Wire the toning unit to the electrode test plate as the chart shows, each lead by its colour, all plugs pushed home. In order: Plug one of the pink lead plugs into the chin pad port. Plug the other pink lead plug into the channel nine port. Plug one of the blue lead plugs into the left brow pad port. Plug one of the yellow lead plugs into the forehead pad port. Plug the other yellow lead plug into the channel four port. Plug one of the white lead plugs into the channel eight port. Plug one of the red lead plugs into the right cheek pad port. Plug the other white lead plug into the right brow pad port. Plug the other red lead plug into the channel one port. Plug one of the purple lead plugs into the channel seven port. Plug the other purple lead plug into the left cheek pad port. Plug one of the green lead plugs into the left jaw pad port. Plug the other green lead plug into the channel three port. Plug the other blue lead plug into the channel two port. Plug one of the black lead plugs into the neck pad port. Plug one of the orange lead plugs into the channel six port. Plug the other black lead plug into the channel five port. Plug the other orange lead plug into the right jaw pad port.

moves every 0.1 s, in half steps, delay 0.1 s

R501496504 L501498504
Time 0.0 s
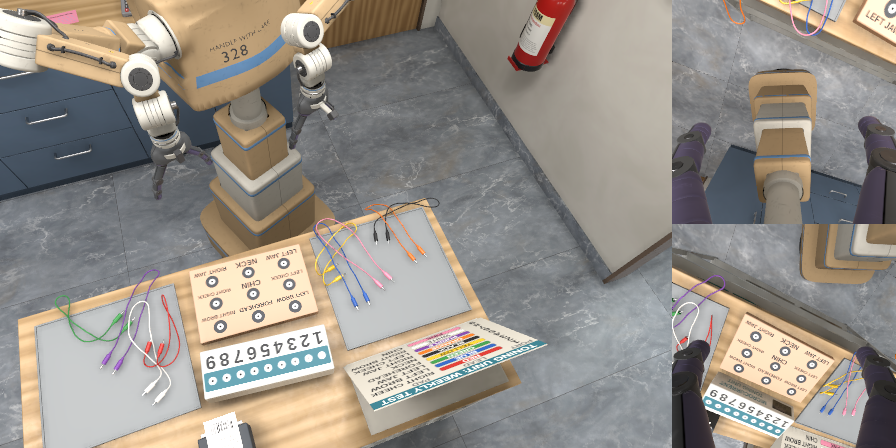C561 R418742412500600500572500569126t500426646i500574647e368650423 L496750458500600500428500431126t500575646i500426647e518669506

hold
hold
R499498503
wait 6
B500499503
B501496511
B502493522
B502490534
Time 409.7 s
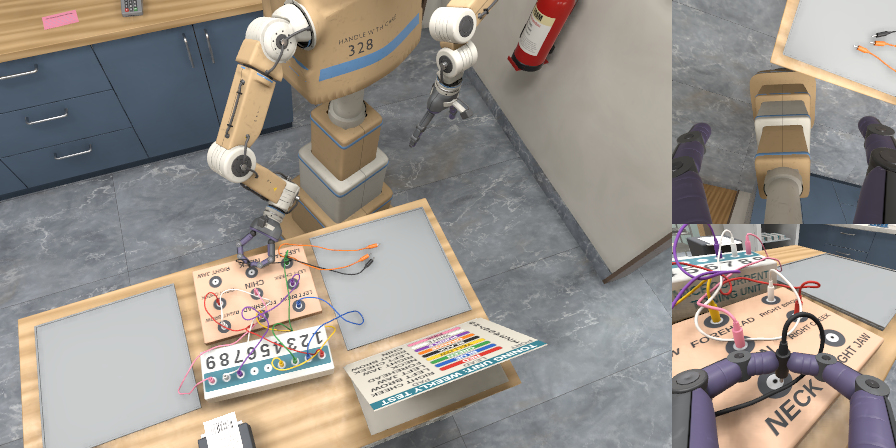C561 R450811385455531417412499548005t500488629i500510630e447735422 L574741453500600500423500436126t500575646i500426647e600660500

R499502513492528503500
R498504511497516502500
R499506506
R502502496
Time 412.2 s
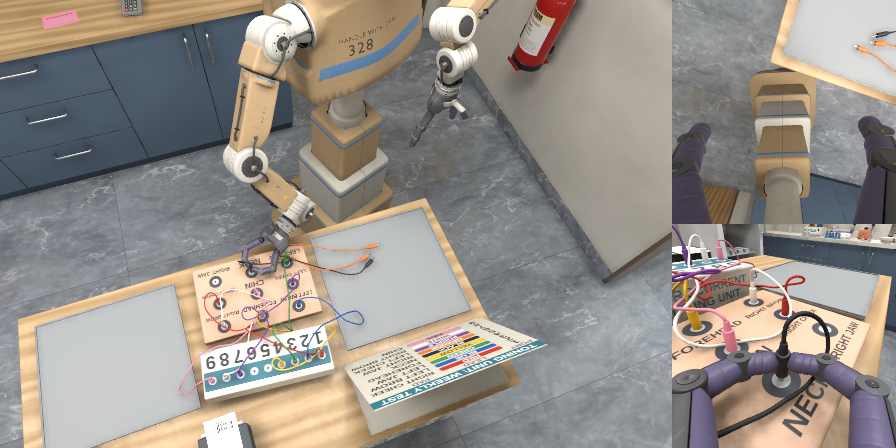C561 R451815383439524425422499563005t500488629i500510630e454743427 L574741453500600500423500436126t500575646i500426647e600660500

hold
R499508503
R498520501
R499522503
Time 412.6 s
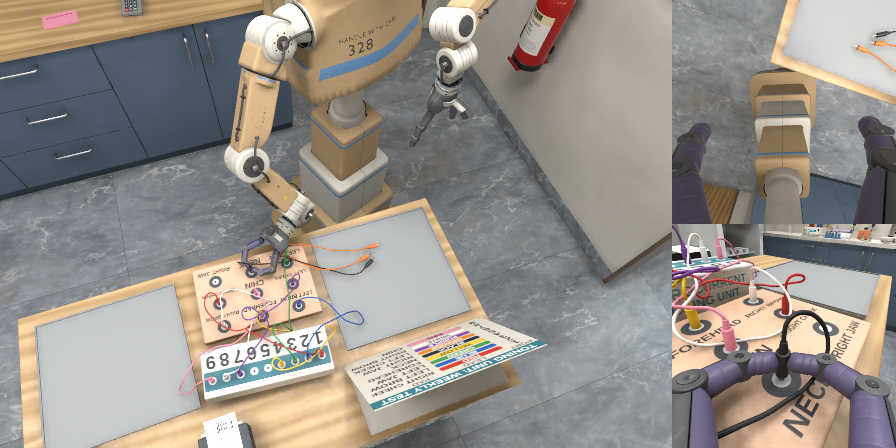C561 R451816383439524425422499563005t500488629i500510630e455743427 L574741453500600500423500436126t500575646i500426647e600660500

R501518504t500514491i500478485
R501512502
hold
R501500504
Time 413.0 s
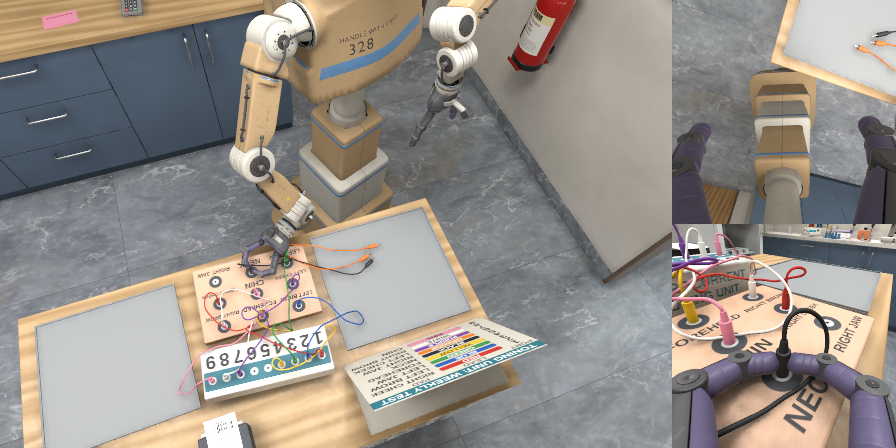C561 R451818382439524425422499563005t500488629i500510630e458745428 L575741453500600500423500436126t500575646i500426647e599660500

R501492504
R501492504
hold
hold
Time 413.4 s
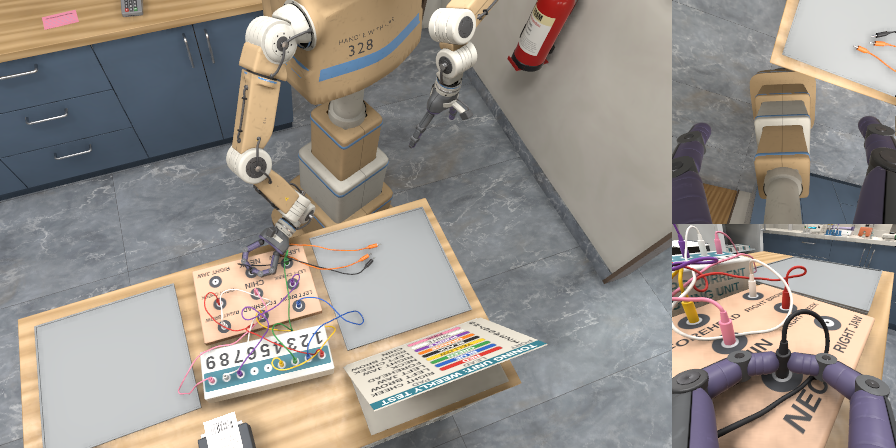C561 R451817382439525425422499563005t500488629i500510630e456744428 L574741453500600500423500436126t500575646i500426647e599660500

hold
Rt500514491
Rt500510494i500485490
R501496502t500501499i500497497
Rt500494501i500507500
Rt500493501i500508500
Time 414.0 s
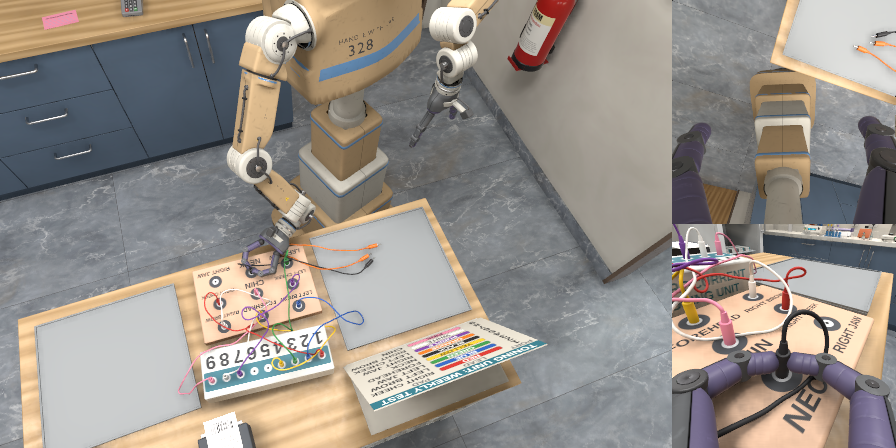C561 R451817382439524425422499563006t500488629i500510630e456744428 L574741453500600500423500436126t500575646i500426647e600660500

Rt500494501i500508500
R499496503t500498500i500504500
Ri500501500
Rt500501500
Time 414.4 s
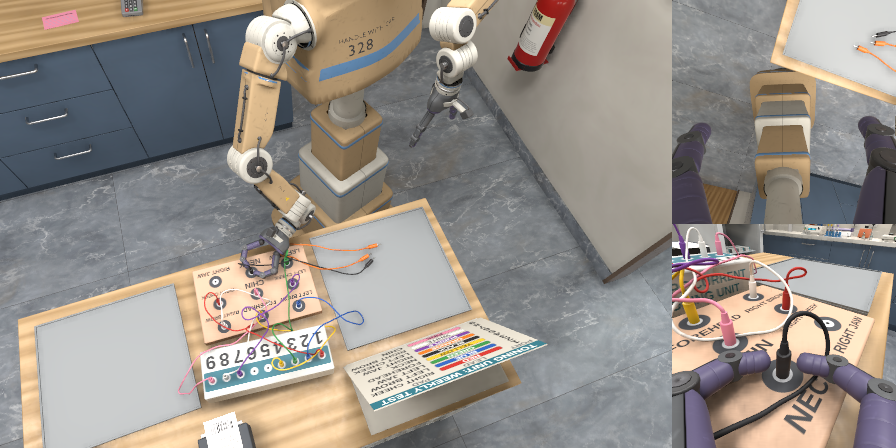C561 R451817382439525425422499563021t500481630i500518630e456744428 L574741453500600500423500436126t500575646i500426647e600660500

hold
hold
R510482515
R519462528502502499500
R517442529507502496500
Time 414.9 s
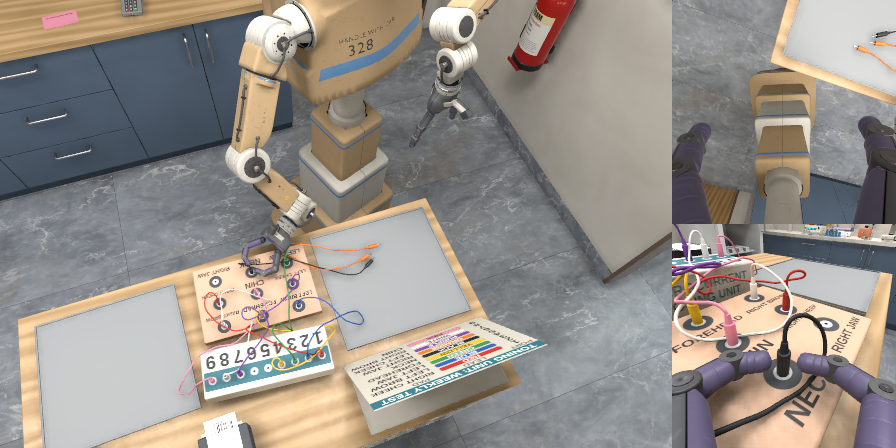C561 R452815384439525425422499563020t500482630i500518630e455744428 L575741453500600500423500436126t500575646i500426647e600660500

R516428523512500489500
R508418516522500483500
R504412509528500477500
R502410503528500477500
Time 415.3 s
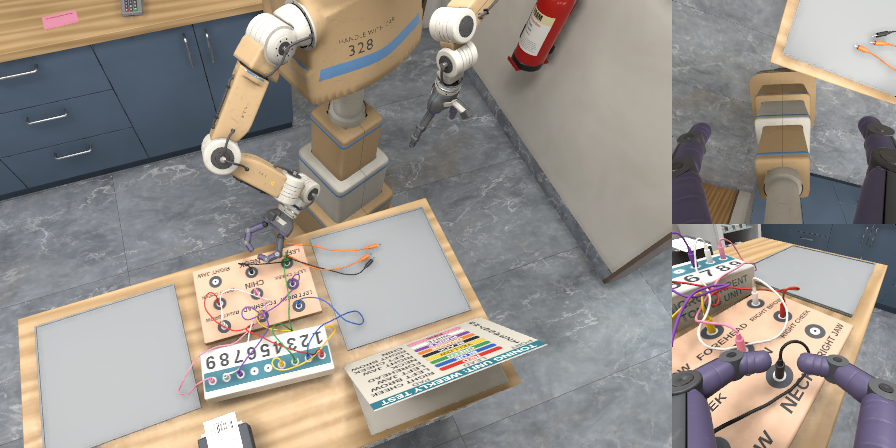C561 R455800389442542431423499564020t500482630i500518630e439738430 L574741453500600500423500436126t500575646i500426647e600660500

R500418500524500479500e428458532
R501428497521498481500
R502446499514498485500
R498468501507500493500
